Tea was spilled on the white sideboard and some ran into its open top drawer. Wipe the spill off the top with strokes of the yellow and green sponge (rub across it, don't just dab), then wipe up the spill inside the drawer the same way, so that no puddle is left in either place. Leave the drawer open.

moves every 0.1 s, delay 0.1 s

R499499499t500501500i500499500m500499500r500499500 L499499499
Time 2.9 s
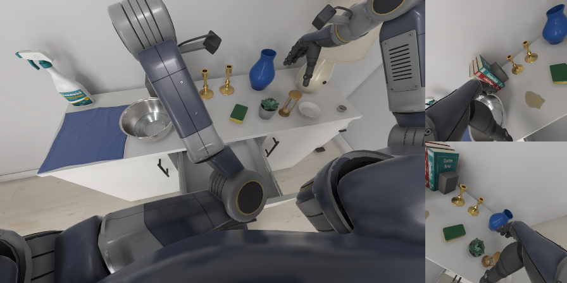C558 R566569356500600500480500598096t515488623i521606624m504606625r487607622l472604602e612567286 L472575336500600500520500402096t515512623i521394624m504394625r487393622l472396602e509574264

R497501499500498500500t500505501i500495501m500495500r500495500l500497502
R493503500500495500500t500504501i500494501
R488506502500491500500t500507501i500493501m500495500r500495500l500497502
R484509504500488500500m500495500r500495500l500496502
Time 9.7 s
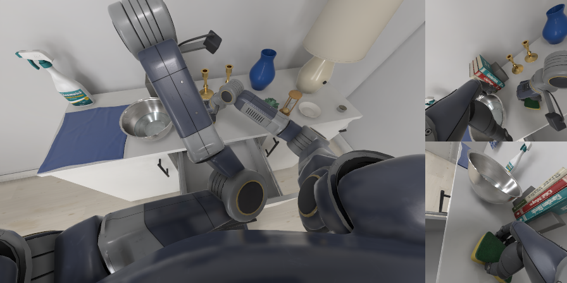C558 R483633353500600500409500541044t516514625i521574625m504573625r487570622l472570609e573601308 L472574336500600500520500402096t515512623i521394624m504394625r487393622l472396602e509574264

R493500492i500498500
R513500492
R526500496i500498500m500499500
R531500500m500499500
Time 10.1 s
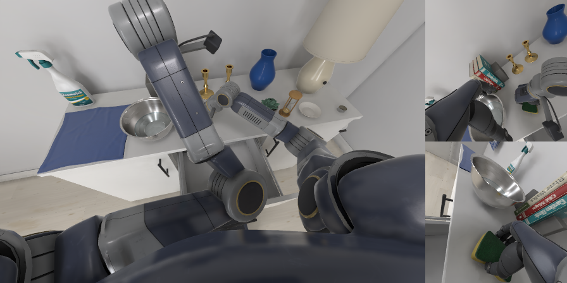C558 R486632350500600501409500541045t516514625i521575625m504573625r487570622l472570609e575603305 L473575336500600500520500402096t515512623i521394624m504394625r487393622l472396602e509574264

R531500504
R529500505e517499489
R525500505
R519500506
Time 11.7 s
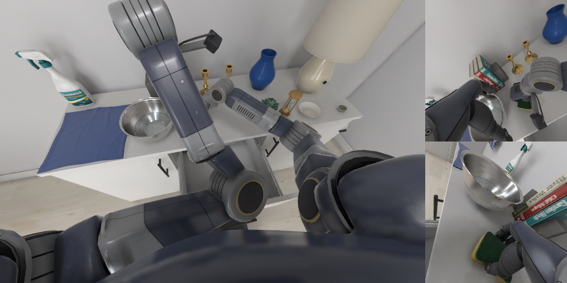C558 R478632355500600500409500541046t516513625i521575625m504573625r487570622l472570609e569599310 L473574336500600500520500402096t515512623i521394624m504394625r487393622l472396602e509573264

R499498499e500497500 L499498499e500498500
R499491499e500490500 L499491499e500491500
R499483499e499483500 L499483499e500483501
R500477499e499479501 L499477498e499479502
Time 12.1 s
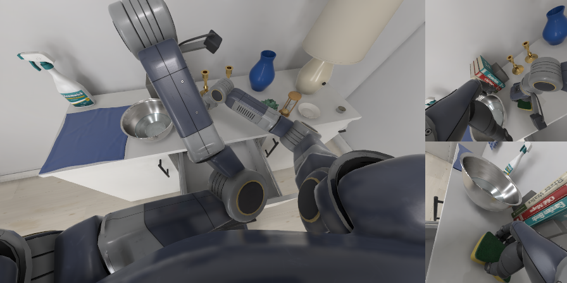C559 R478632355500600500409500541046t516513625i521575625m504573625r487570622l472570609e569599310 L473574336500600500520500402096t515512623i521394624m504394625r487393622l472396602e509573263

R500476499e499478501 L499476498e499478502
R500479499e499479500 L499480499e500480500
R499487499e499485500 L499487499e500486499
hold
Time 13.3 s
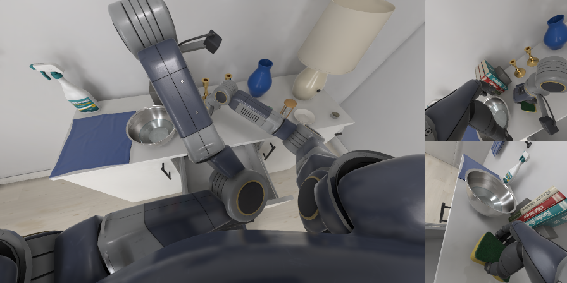C558 R483633349500600500406500534046t516513625i521575625m504573625r487570622l472570609e574602306 L473574336500600500520500402096t515512623i521394624m504394625r487393622l472396602e509573263

R527502464500488500500
R530503460499487499500e527509473
R532503459499486499500e527507471
R532502459500486499500e525507467
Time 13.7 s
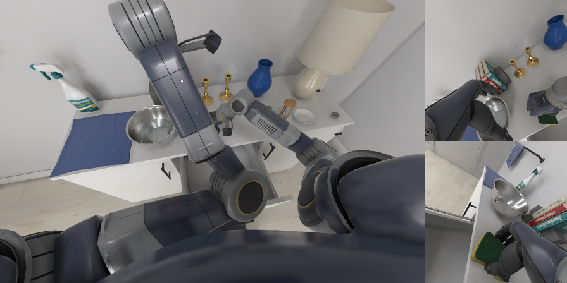C558 R496634333500600500401500516046t516513625i521575625m504573625r487570622l472570609e585606294 L472574336500600500520500402096t515512623i521394624m504394625r487393622l472396602e509573264

R532502459500486500500e523506465
R532503459499485499500
R531506460499484499500
R530510463499483499500
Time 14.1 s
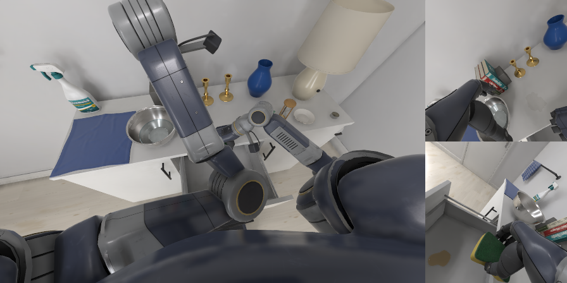C558 R510636316500600501400500493046t516513625i521575625m504573625r487570622l472570609e594609277 L472575336500600500520500402096t515512623i521394624m504394625r487393622l472396602e509573264

R528519466499485499500
R527527470499487499500
R524536477499489499500e510498467
R520543483499491500500e507497474
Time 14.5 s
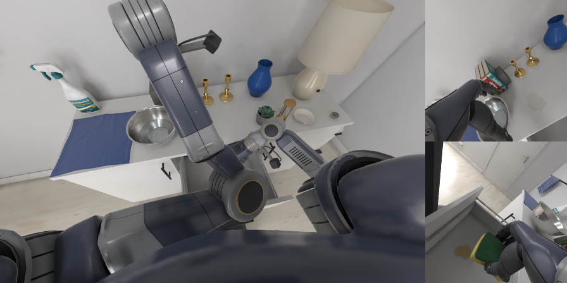C558 R522648303500600501404500474046t516513625i521575625m504573625r487570622l472570609e599610261 L472574336500600500520500402096t515512623i521394624m504394625r487393622l472396602e509573264

R516547487499491500500
R514548490500490499500
R512549493500490499500
R512549494500491500500
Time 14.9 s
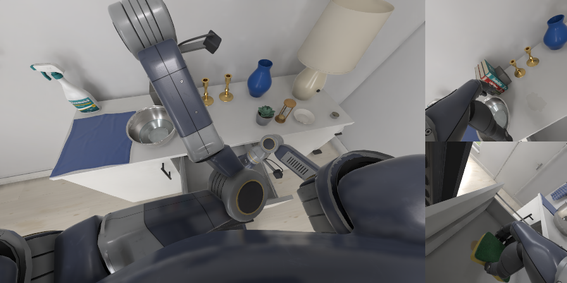C558 R528669299500600500408500460046t516513625i521575625m504573625r487570622l472570609e600610256 L472575336500600500520500402096t515512623i521394624m504394625r487393622l472396602e509573264

R510546495500494500500
R508543497
R506538498
R505533499
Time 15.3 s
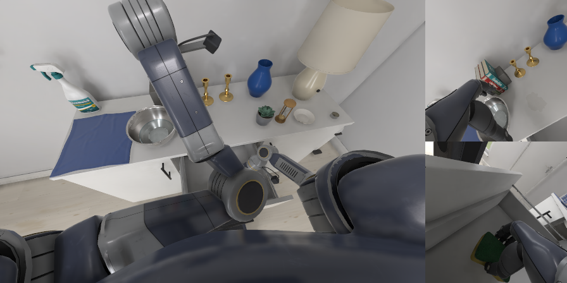C558 R532689298500600499411500455046t516513625i521575625m504573625r487570622l472570609e596613255 L472574336500600500520500402096t515512623i521394624m504394625r487393622l472396602e509573264

R504527500
R503522500
R502517499
R501512499
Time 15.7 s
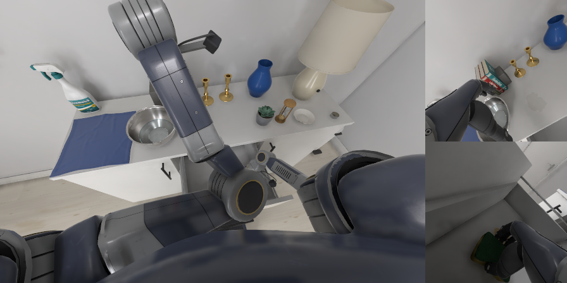C558 R534699298500600499411500455046t516513625i521575625m504573625r487570622l472570609e593616256 L472575336500600500520500402096t515512623i521394624m504394625r487393622l472396602e509573264

hold
R500501500
hold
hold
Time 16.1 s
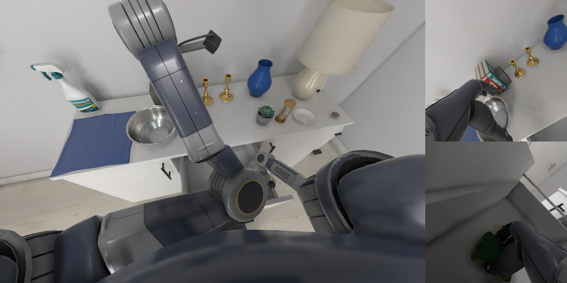C558 R534701298500600500411500455046t516513625i521575625m504573625r487570622l472570609e593616256 L472575336500600500520500402096t515512623i521394624m504394625r487393622l472396602e509573264

hold
hold
hold
hold
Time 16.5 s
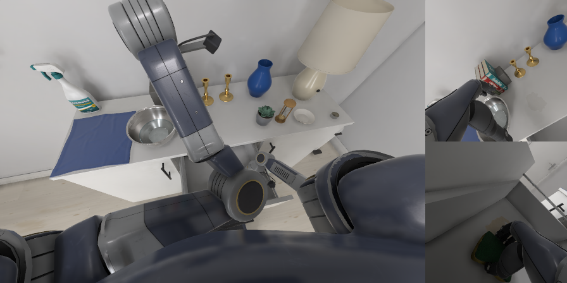C558 R534701298500600500411500455046t516513625i521575625m504573625r487570622l472570609e593616256 L472575336500600500520500402096t515512623i521394624m504394625r487393622l472396602e509573264

hold
hold
hold
hold
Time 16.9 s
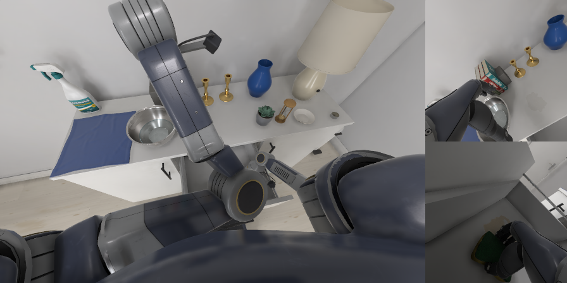C558 R534701298500600500411500455046t516513625i521575625m504573625r487570622l472570609e593616256 L472575336500600500520500402096t515512623i521394624m504394625r487393622l472396602e509573264

hold
hold
R492501498
R484502497
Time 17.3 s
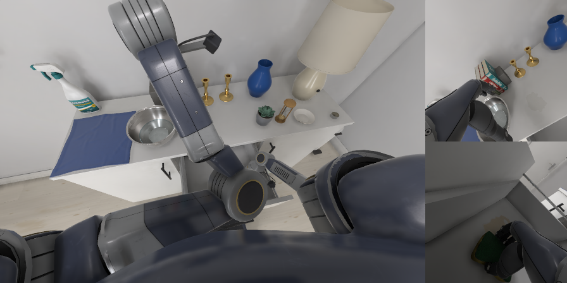C558 R533701298500600500411500455046t516513625i521575625m504573625r487570622l472570609e592617256 L472575336500600500520500402096t515512623i521394624m504394625r487393622l472396602e509573264

R479501495
R479500495
R479500495
R478501494
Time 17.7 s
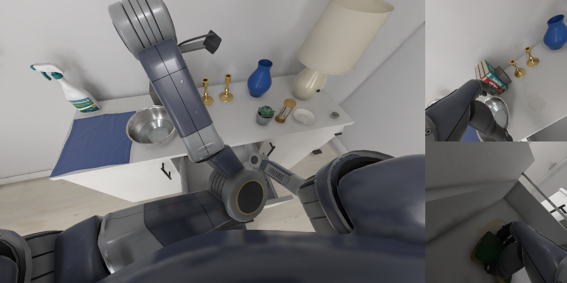C558 R524701296500600500411500455046t516513625i521575625m504573625r487570622l472570609e589619258 L472575336500600500520500402096t515512623i521394624m504394625r487393622l472396602e509573264

R479500494
R479500495
R479500495501500501500
R479500495t499508499
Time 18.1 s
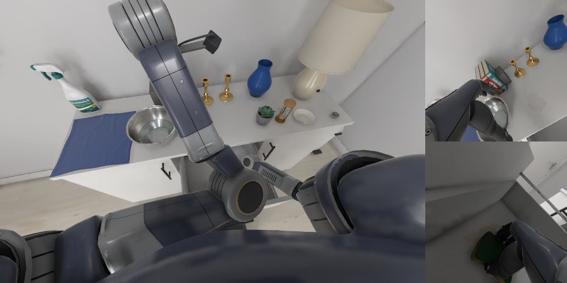C558 R516701295500600500411500455046t516513625i521574625m504573625r487570622l472570609e586621259 L472575336500600500520500402096t515512623i521394624m504394625r487393622l472396602e509573264

R479500495
R479500495
R477501494
R475501493e483509500
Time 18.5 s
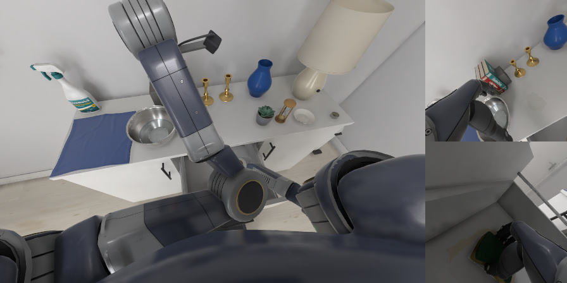C558 R506701293500600500411500455046t516513625i521574625m504573625r487570622l472570609e581624260 L472575336500600500520500402096t515512623i521394624m504394625r487393622l472396602e509573264

R473500492
R474500490500499500500
R481500485500495500500
R490500480500489500500
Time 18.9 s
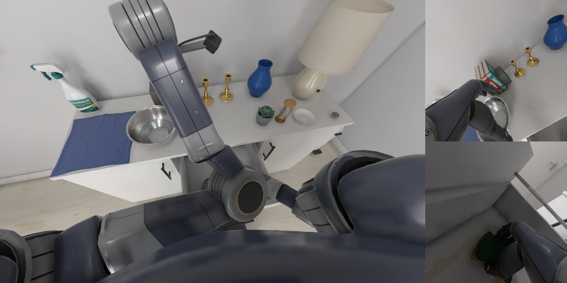C558 R496701288500600500412500452046t516513625i521574625m504573625r487570622l472570609e575626260 L472575336500600500520500402096t515512623i521394624m504394625r487393622l472396602e509573264

R500500477500486500500
R511501478500486500500
R523501487500490500500
R533501498e522489500
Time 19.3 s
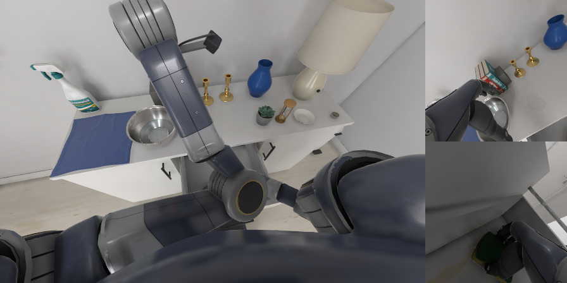C558 R500701281500600501422500437045t515513625i521575625m504573625r487570622l472570609e580624263 L473575336500600500520500402096t515512623i521394624m504394625r487393622l472396602e509573264

R538501505e523488497
R539501507e522487496
R540500508e520486496
R539500508e519487496
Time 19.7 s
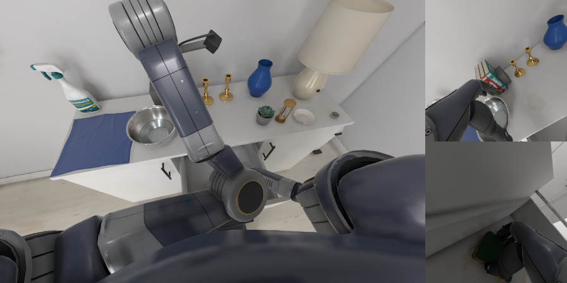C558 R516701283500600501423500437045t515514625i521575625m504573625r487570622l472570609e589619261 L472575336500600500520500402096t515512623i521394624m504394625r487393622l472396602e509573264

R537501510e516489496
R533501514500503499500
R519500521500510499500
R504500527500516500500
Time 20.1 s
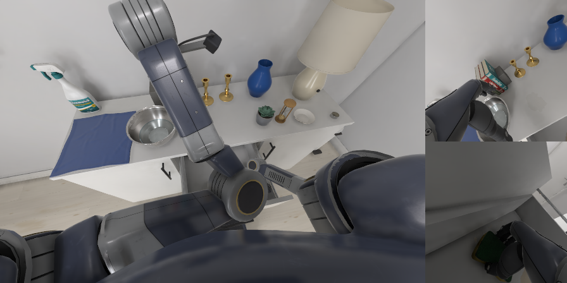C558 R528701290500600500419500442045t516514625i521575625m504573625r487570622l472570609e594615259 L472574336500600500520500402096t515512623i521394624m504394625r487393622l472396602e509573264

R495501530500519500500
R491501531500520500500
R489500531500519500500
R486500529501518500500
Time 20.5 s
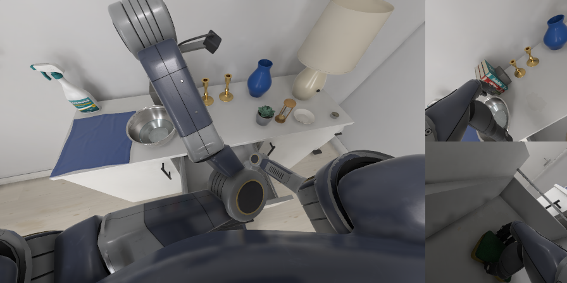C558 R525701303500600500406499467045t516513625i521575625m504573625r487570622l472570609e589619259 L472574336500600500520500402096t515512623i521394624m504394625r487393622l472396602e509573264

R479500520501515500500
R471500510501509500500
R465500500501504500500
R462500493
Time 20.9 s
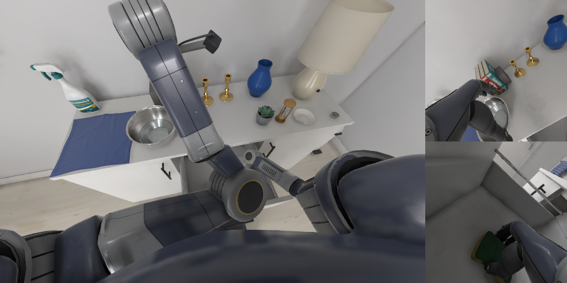C558 R513701308500600500402500482045t516513625i521575625m504573625r487570622l472570609e583623261 L472574336500600500520500402096t515512623i521394624m504394625r487393622l472396602e509573264

R461500491500500500500
R463500491
R467500492
R470500492
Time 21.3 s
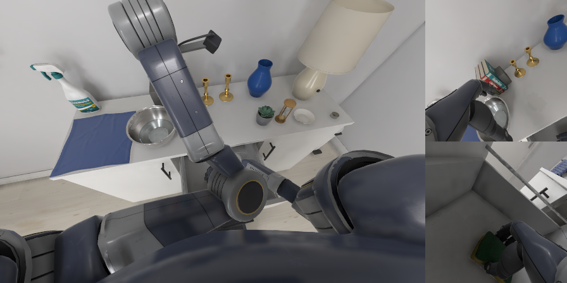C558 R498701305500600500402500482045t516513625i521575625m504573625r487570622l472570609e575626263 L472574336500600500520500402096t515512623i521394624m504394625r487393622l472396602e509573264

R475500494
R482500495
R490500497
hold
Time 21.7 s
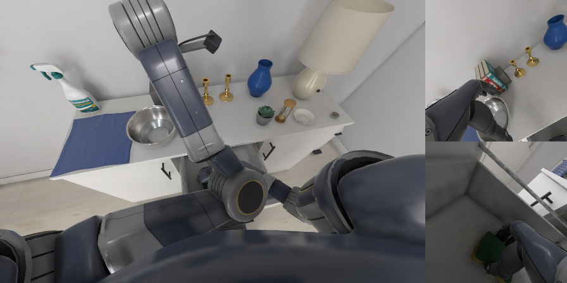C558 R490701303500600500402500482045t516513625i521575625m504573625r487570622l472570609e570628263 L472574336500600500520500402096t515512623i521394624m504394625r487393622l472396602e509573264

hold
hold
hold
hold
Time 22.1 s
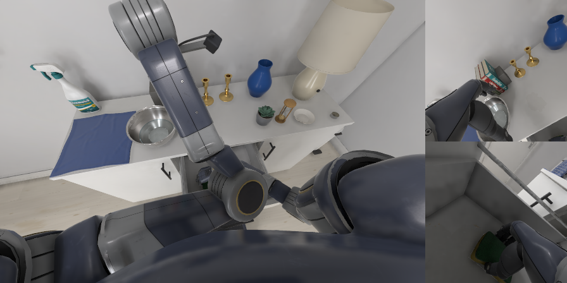C558 R489701303500600500402500482045t516513625i521575625m504573625r487570622l472570609e570628263 L472574336500600500520500402096t515512623i521394624m504394625r487393622l472396602e509573264

hold
hold
hold
R501491499
